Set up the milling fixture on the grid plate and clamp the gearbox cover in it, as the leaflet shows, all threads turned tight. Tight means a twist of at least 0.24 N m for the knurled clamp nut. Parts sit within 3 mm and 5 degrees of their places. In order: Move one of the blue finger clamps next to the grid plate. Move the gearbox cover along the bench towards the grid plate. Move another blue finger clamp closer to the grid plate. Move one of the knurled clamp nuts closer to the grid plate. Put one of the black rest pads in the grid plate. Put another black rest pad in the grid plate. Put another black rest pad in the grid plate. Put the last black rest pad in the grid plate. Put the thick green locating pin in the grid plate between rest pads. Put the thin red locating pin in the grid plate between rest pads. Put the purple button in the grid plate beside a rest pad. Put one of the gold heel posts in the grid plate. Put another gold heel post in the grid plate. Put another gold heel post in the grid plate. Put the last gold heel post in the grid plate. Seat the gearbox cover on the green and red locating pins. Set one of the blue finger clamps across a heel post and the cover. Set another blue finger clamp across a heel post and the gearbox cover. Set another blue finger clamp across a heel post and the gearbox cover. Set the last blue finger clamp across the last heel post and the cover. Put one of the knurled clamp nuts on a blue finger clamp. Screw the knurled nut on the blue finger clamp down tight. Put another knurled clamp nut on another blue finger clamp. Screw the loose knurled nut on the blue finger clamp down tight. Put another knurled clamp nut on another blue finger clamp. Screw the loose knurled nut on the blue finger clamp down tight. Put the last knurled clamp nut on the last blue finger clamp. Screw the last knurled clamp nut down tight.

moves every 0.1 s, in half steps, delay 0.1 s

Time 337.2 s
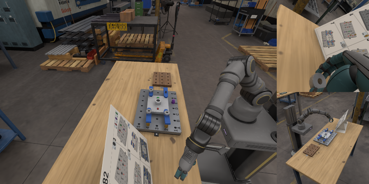C538 R539639308500600499425500434025t513518604i521555606m506556605e607566383

R507476648
R507476648
R507476648
R507476648
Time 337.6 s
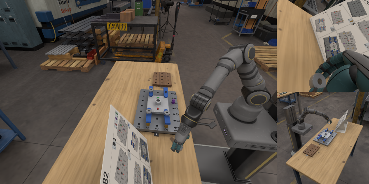C538 R540635332500600500425500434025t512518605i521555606m506556605e614560398

R506476646e551500592
R506476646
R506476646
R506476646
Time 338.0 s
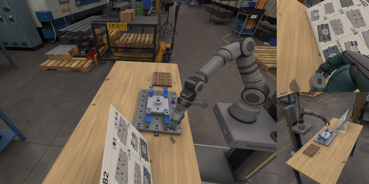C538 R541632356500600500425500433025t512518605i521555606m506556605e623559413

R506476646
R506476646
R506476646
R507476645
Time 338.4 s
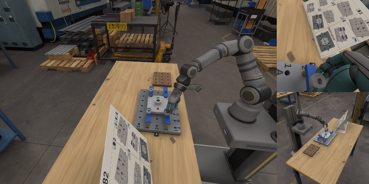C538 R542627383500600500425500433025t512518605i521555606m506556605e633563428

R507478645
R507482645
R506488646e523538546
R506500640e516542545
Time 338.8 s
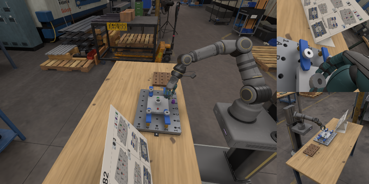C538 R543624405500600499425500433025t512518605i521555606m506556605e637566434

R505518622
R504536596
R503546562
R500546533
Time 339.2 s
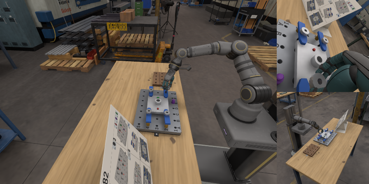C538 R544626426500600499425500433025t512518605i521555606m506556605e639573441

R499532511
hold
R500504500501500501500
R500500500
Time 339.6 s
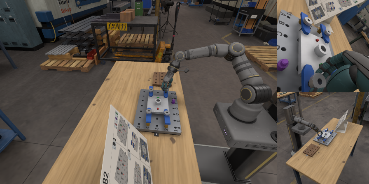C538 R544632430501600500425500433025t512518605i521555606m506556605e639576443

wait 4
R499500499
hold
hold
R499500499
R497498497
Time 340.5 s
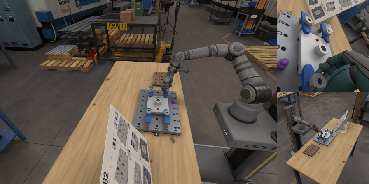C538 R544632430500600500425500433025t512518605i521555606m506556605e639576443

R496502496
R497506497
R499510499
R499514499
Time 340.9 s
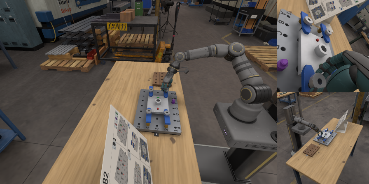C538 R544633429500600500425500433025t512518605i521555606m506556605e639576443

R499512499
hold
hold
R501502499
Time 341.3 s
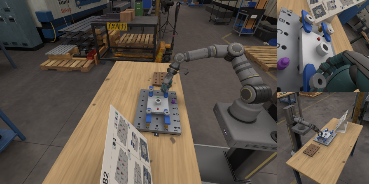C538 R544635429500600500425500433025t512518604i521555606m506556605e638577443

hold
hold
R500500500
hold
hold
hold
Rt503513497m500496499
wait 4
Rt501507499i499496499m500498499
Rt500501500i500499500m500499500
Rt500499500i500501500m500501500
Rt500499500i500502500m500502500
R500500500t500498500i500502500m500503500
Rt500498500i500503500m500503500
Rt501494500i500509500m500507500
Rt501496500
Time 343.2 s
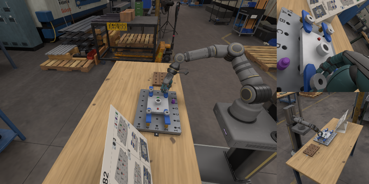C538 R544635429500600500425500433034t512514605i521560606m506561605e638577443

Rt501498500i499506499
Rt500501500
R494500497
R486502491
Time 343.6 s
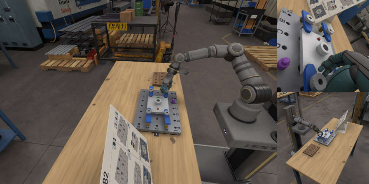C538 R544635429500600500425500433041t513512605i520566605m506566605e638577443

R487502480
R496502469
R496502457
R483500451t502506500
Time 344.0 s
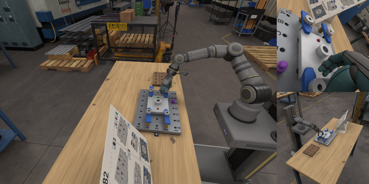C538 R543635426500600500425500433046t511507605i520566605m506566605e637576443

R464500457t502509500
R447500478t500512499
R447500507t497512499
R461502535
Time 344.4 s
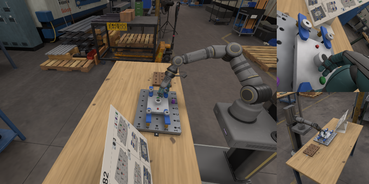C538 R537635420500600500425500433040t517514604i520566605m506566605e633575441

R486502547t496503499
R513500550t498499500
R535500539t498496500i500499500
R550500519t500492501
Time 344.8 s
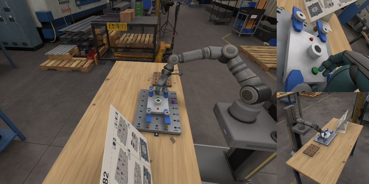C538 R535635427500600500425500433031t511522603i520566605m506566605e629579441

R551502494t502490502
R540500467t505490502
R518500449t509494501
R489500443t510500501
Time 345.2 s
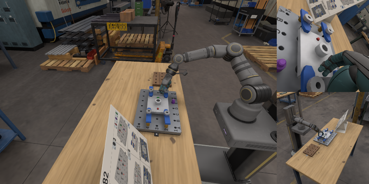C538 R543636426500600500425500433047t508506604i520565605m506566605e637575442

R464500454t509505500
R449500476t505509500
R449500506t500511500
R462500532t497510500
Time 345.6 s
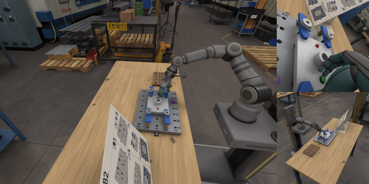C538 R537636420500600500425500433045t521508604i520565605m506566605e633575440

R484502547t495506500
R512502552t493502500e513518518
R535502541t491497500
R551504524t492491501
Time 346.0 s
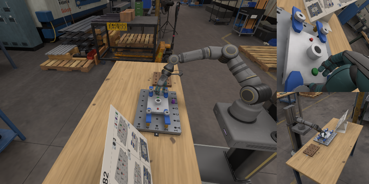C538 R535635426500600500425500433027t516526603i520565605m506566605e629578441

R554504497t497485502
R543502470t502483502
R519500450t508487502
R490500444t511495501
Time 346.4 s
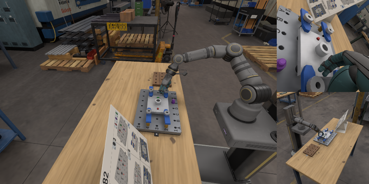C538 R542636427500600500425500433045t504508604i520565605m506566605e636577443

R464500454t511502501
R449500476t508509500
R448500502t502513500
R460500531t497514500
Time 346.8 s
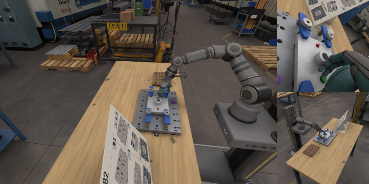C538 R537636420500600500425500434047t523506604i520565605m506566605e631576441

R482502549t495510500
R511502554t493504500
R535504544t491498501
R551504524t490491501
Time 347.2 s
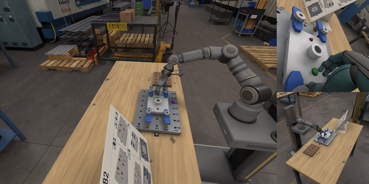C538 R535636427500600500425500434024t516529602i520565605m506566605e631578442

R554504497t493484502
R545504470t500479503
R522504450t506483502
R491500443t511492502
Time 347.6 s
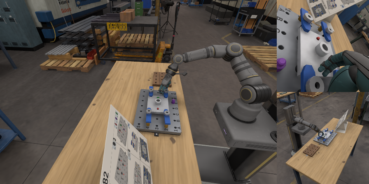C538 R542636426500600500425500433047t502506603i520565605m506566605e637575442

R466500453t513500501
R447500475t510507501
R446502503t504512501
R460500531t498514500
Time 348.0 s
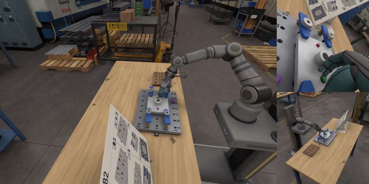C538 R538636420500600500425500434051t521502604i520565605m506566605e633575440

R482502549t493512500
R511504554t490507500
R535504544t489500500e533508519
R551504524t491493501
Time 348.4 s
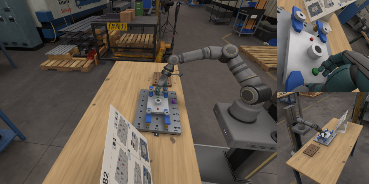C538 R535636426500600500425500434028t517525603i520565605m506566605e629578441

R552504507t495486502
Rt501482502
R522500491t507485502
R507500493t509491501
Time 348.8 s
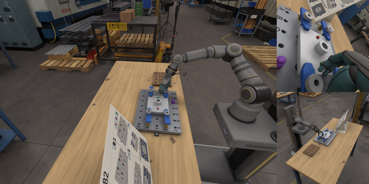C538 R542636429500600500425500433040t506512604i520565605m506566605e636577443

Rt507496501
Rt503502500
Rt501505500
R504500504
R510500508t499504500
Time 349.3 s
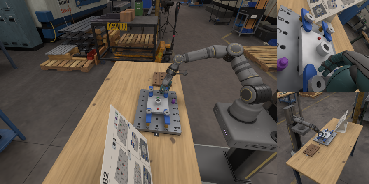C538 R542637428500600500425500433044t513509605i520565605m506566605e637577443

hold
hold
R501498501t500501500
hold
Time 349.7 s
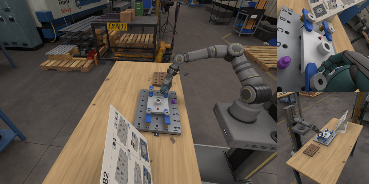C538 R544637429500600500425500433040t512513605i520565605m506566605e638577443

hold
R500498503
Rt500503500i500498500m500497500
Rt500505500i500495500m500495500
Rt500505500m500495500
Rt500505500i500496500m500495500
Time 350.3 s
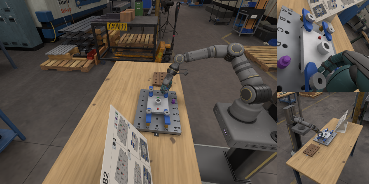C538 R544636429500600500425500433032t513517605i520561605m506561605e638577443

Rt500502500i500496500m500495500
Rt500499500i500496500m500495500
Ri500496500m500495500
Ri500496501m500500499
Rt500502499i500501500m500499499
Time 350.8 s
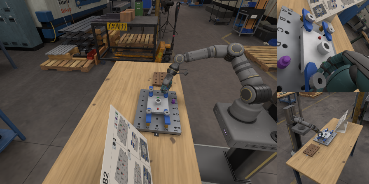C538 R544636429500600500425500433029t513516605i520557606m506557605e638577443

Rt501518496i499494498m499492497
Rt503531490i498487495m499485494
Ri498486495m499485494
R499500501500504500500t503529490i498486496m500485494
R499500501500530500500t502529489i498485495m500485494
